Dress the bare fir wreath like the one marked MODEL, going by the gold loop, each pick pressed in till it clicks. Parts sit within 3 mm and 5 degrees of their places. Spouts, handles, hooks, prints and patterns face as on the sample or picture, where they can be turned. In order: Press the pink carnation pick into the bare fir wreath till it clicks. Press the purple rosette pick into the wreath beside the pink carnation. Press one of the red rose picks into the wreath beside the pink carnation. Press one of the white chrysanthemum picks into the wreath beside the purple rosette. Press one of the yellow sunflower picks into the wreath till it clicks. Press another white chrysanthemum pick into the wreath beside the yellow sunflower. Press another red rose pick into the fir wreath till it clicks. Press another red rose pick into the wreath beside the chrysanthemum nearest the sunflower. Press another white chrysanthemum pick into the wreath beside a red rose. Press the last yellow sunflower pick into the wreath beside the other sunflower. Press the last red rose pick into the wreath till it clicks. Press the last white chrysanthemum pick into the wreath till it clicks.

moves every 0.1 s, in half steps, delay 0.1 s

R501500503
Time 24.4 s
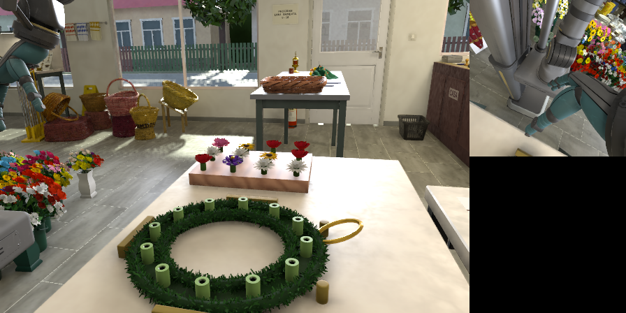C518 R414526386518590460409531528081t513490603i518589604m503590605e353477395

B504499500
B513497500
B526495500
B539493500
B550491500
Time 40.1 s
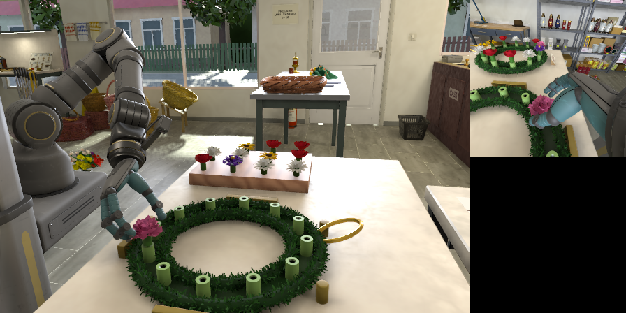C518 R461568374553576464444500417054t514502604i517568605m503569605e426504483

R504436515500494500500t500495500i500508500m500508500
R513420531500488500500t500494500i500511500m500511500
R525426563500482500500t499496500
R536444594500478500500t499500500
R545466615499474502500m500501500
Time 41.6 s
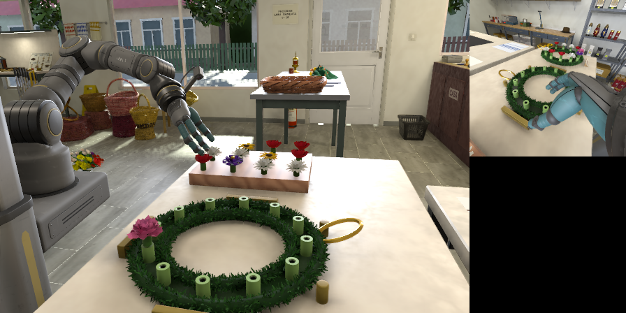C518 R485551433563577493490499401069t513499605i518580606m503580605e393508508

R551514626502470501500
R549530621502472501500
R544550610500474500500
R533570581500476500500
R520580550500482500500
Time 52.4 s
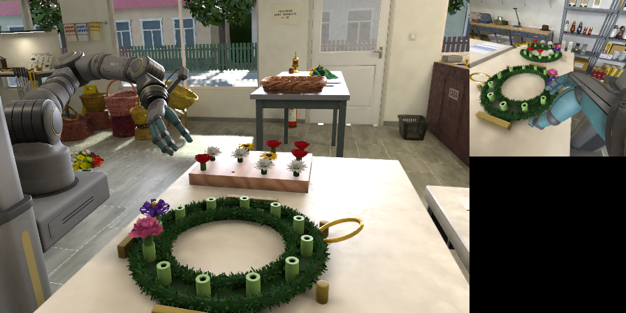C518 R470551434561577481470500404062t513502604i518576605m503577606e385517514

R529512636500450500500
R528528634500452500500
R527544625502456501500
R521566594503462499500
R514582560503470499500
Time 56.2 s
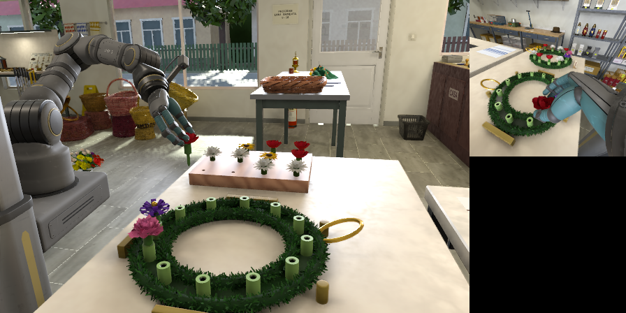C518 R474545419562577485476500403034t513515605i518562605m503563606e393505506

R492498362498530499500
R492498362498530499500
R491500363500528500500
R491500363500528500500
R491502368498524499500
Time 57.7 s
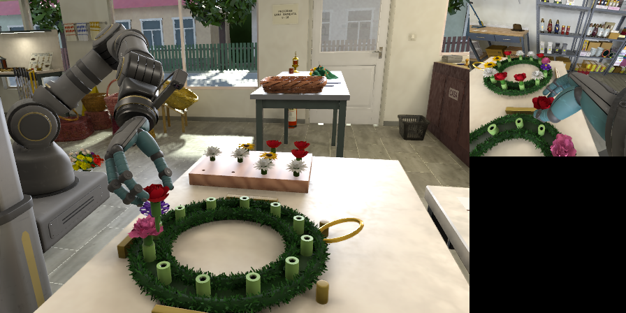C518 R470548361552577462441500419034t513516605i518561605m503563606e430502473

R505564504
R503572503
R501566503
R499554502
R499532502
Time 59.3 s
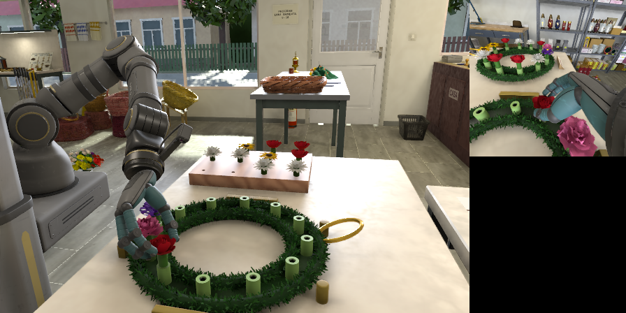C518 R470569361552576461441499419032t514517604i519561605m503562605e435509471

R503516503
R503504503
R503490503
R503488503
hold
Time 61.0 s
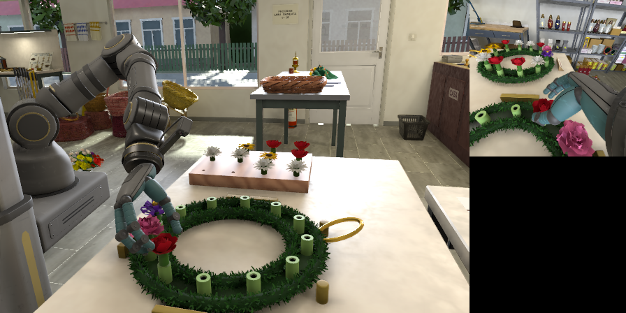C518 R471565361552577462441500419044t513510604i518565606m502566606e434508472

R518428575500484500500t500490500i500513500m501513500
R524446606500482500500m501508500
R531470626500480500500t500497500
R533482636500478500500e432498584
R534492639500476500500
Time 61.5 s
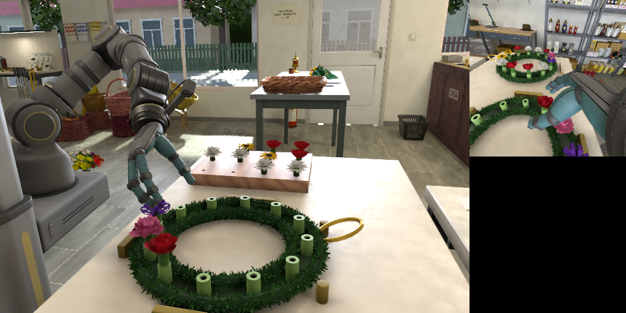C518 R475552377555577467449500414069t513498604i518579606m503580606e424503484

R534496640500476500500
R534500639500474500500
R534500639502474501500
R534500639502474501500
R534500639501474503500
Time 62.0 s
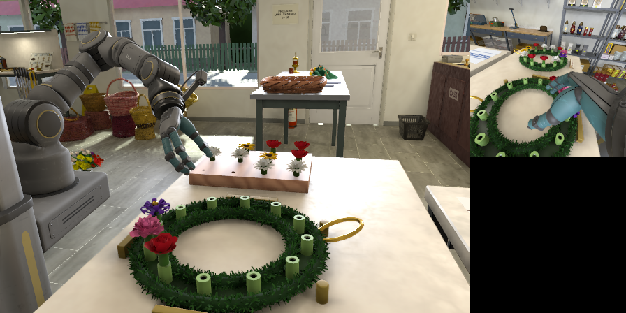C518 R482551405560576477465500406069t513498605i518579606m503580606e409505500

R536500639500474500500
R536500639500472500500
R536500639500472500500
R534500639500472500500
R534500639500474500500
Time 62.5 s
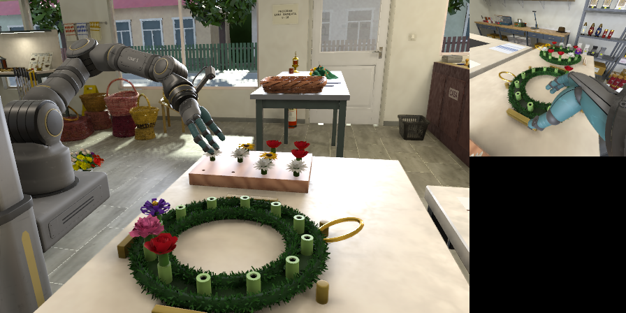C518 R490551434563577489484500401069t513498605i518579606m503580606e397509508

R534502639502474501500
R536506639502476501500
R535514637502476501500
R535530632500478500500
R531548622500478500500
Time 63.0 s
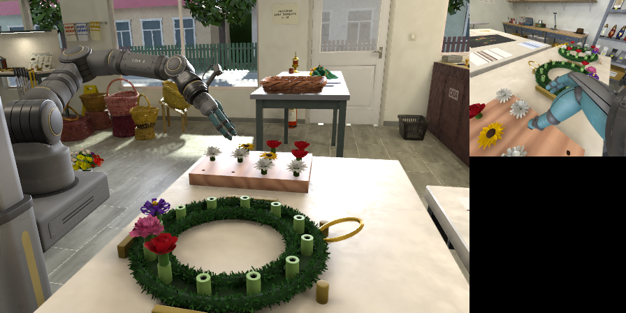C518 R497552463564577501501500400069t513498605i518579606m503580606e390514512

R523570590500480500500
R515584556500484500500
R506582527
R502568510
R501542503
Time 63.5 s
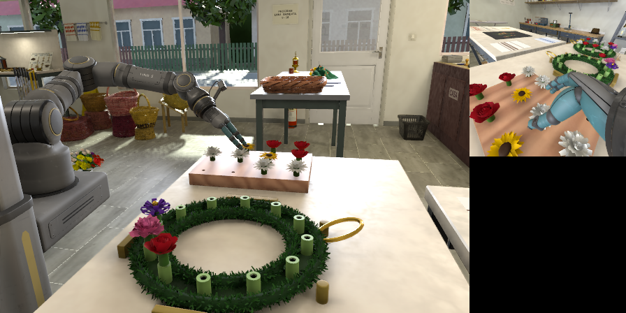C518 R502566481563577508514499401069t513498605i518579606m503580606e389521515

hold
R500506500
hold
hold
hold
Rt500505500i500496500m500495500
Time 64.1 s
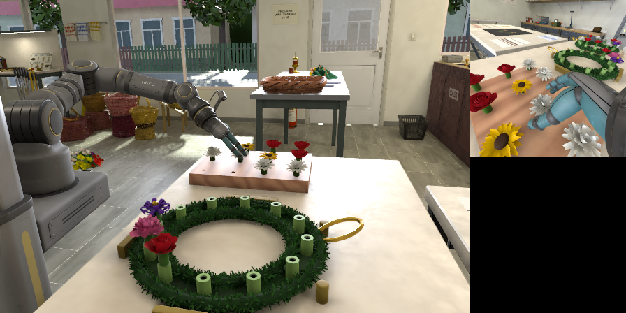C518 R502571482563577509515499401069t513498605i518579606m503580606e390523516

Rt500511500i500491500m500490500
Rt500512500i500490500m500489500
Rt500511500i500490500m500488500
Rt500501500i500490500m500491500
Rt500503500i500501500m500499499
Rt500510500i500500499m500500499
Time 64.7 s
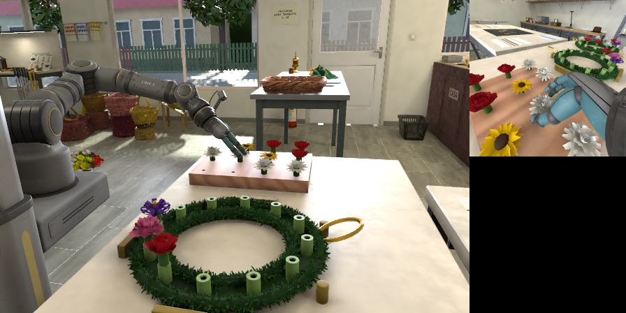C518 R502571482563577509515499401050t513506605i518569606m503569606e390523516

Rt501515499i500498499m500500499
R500490500t501513499i500495499m500497499
R500470500t501512499i500492500m500493499
R501442498500504500500i499491500m500491499
R499410497500514500500
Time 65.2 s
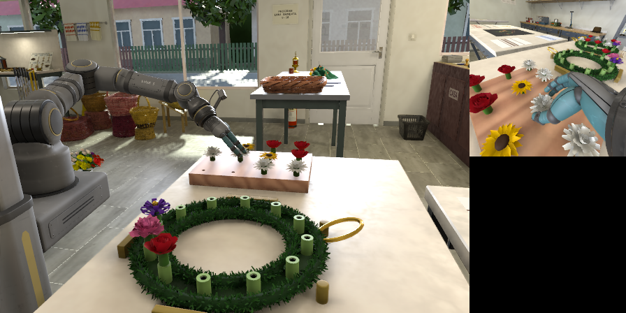C518 R502570482563577509515499401047t513511605i518570605m503571605e390522515

R492394483500528500500t500512498m500493499
R482392462500540500500
R471410435500546500500
R464434417500550500500
R459458408500550500500
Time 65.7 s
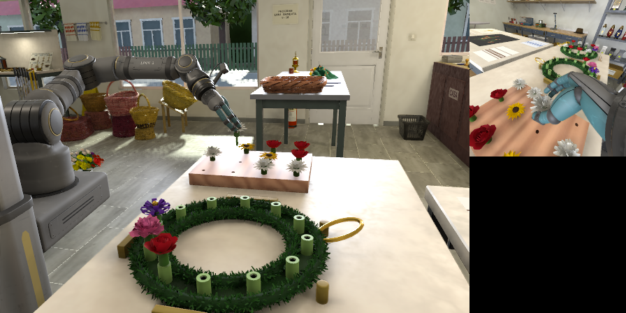C518 R499551476564577497495500400044t513511604i517568606m503568605e391519514

R458476406500552500500
R458486404500552500500
R459494407500552500500
R459498407498552499500
R459500407498550499500
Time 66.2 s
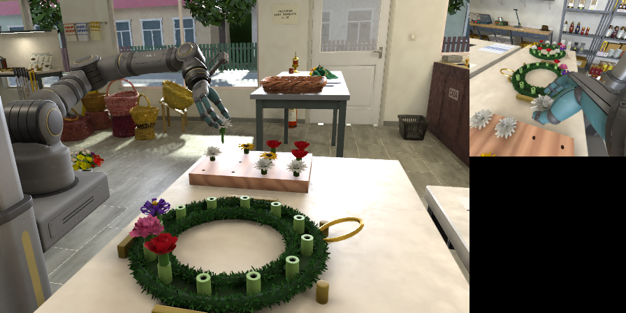C518 R491545456559577475460500408043t513512604i517567606m503568605e396520513

R460500405500550500500
R460500405500550500500
R459500402499552502500
R458500400499552502500
R455502396499550502500
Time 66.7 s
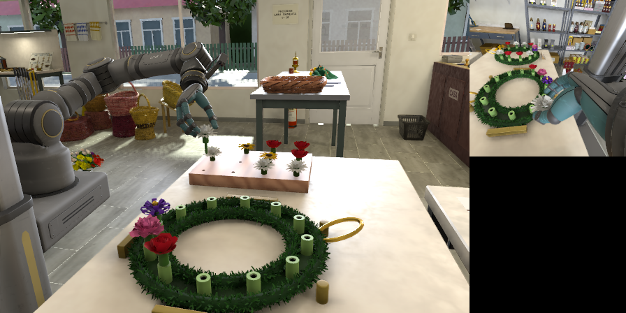C518 R482545435546577455430500429042t513512604i517567606m503567605e407522511

R455504392500548500500
R456508399498544499500
R463514413498538499500t499510499i501494499
R473516436500526500500
R484512465500514500500
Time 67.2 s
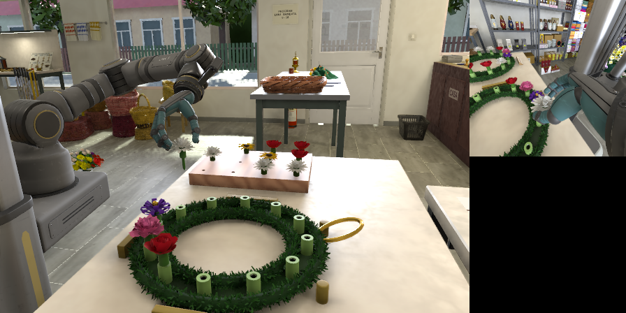C518 R472546414528577442410500456042t513512604i517567605m503567605e420523503

R493504486500506500500
hold
hold
hold
R504522502e502518505
R505546504
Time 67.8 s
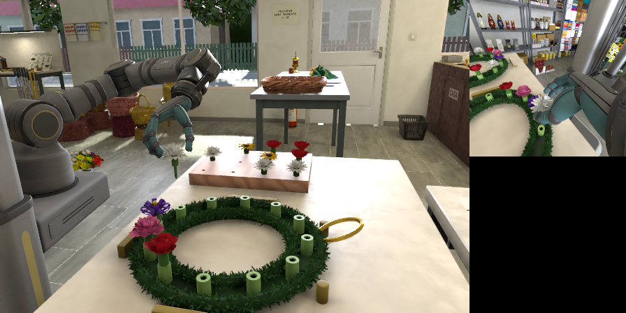C518 R470548409524577441408500462042t512512604i518567605m503567605e423523500

R505568504
R503576503
R501570503t502510499m500496499
R499556502
R499534502
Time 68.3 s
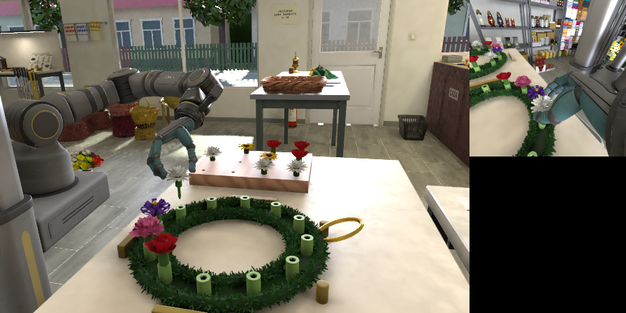C518 R471560409524577441408500462042t512512604i518567605m503567605e424529502

hold
hold
R500500500
R500500500
hold
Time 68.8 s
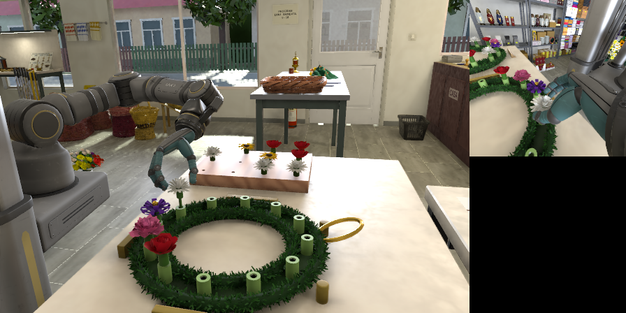C518 R471564409524577441408500462042t513512604i518567605m503567605e424531502

hold
R499514502t501514498i499493499m500495499
R499528502t502525495i499486498m500491499
R499538502t502531491i499481496m500489497
R500536500
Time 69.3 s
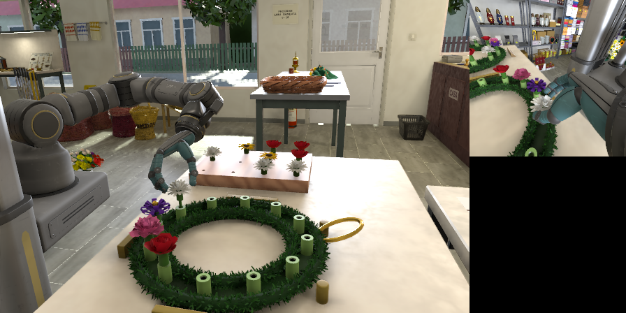C518 R470566409524577441408500462041t513513604i518566605m503567605e424531502

R500526500t502533490i500478495m501485497
R499520502m501485497
hold
R502514501
R502500501t500535489m499486497
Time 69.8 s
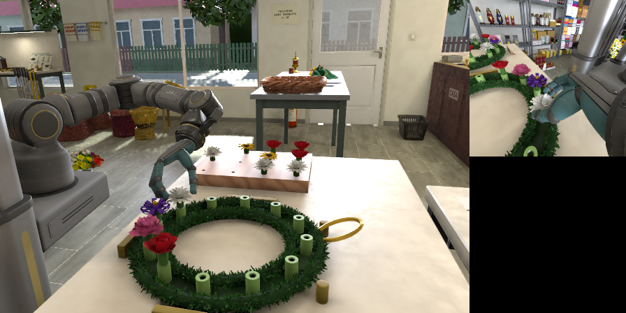C518 R470570409525576440408500462042t516512605i520566605m505567605e425533502

R502488501
R502486501
hold
hold
R499494502
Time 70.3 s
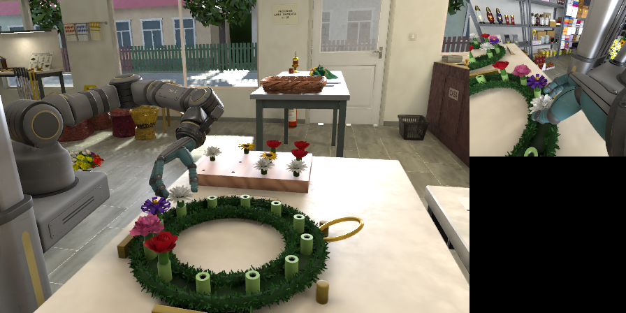C518 R471569409524577441408500462044t514511605i519567605m503568605e425532502

hold
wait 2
Rt503538488
R500500500t501520497i499488499m501492499
R500504500t500501500i500499500m500499500
Rt500499500i500501500m500501500
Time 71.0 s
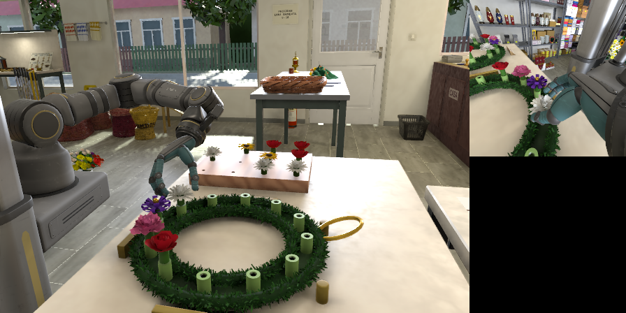C518 R470568409524577441408500462047t514508605i519567606m503569605e425532502

Ri500501500m500501500
R499498502t501500500i500502500m500502500
R499492502t501499500i500502500m500502500
R499482502t500493499i500508499m500508499
R499468502t499489499i499512500m501512500
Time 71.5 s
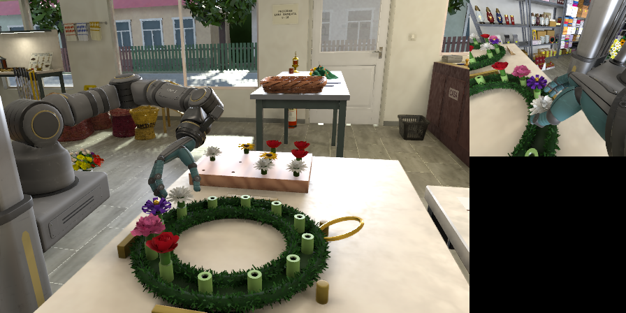C518 R471569409524577441408500462053t514505605i519570606m503571606e425532502

R502448510502494501500t499492500i499509500m501508500
R508426523504486502500t499498500i499503500m501503500
R518422549506474502500
R531434581507464505500
R540456606508458506500t500501500
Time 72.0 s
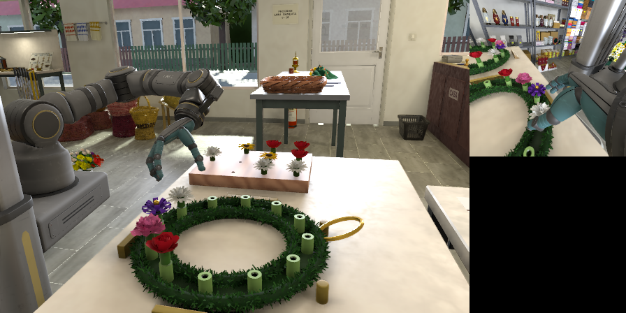C518 R472558413528578444410500456070t513497604i518580606m504581605e421526503

R545474619509456508500
R547486620511454509500e446484525
R546494617511454509500
R545498613509452508500
R544498612509452510500
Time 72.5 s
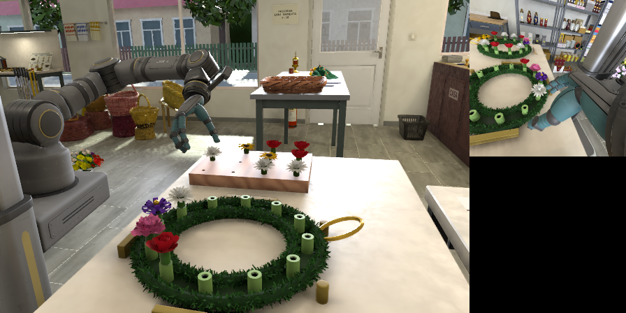C518 R481552436538583460428500430069t513498604i518580606m504580605e410521509

R543498609509452510500
R543498608508454512500
R543500608506454511500
R543500608506452511500
R545498608506452511500
